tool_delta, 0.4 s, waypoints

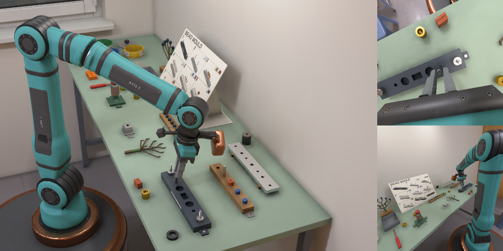R -21 985 1319, -20 98 -4, -21 0 98, 17. Camera 1050, 1 52 85, 100 -1 0

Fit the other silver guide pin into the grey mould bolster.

R500500491500499500505
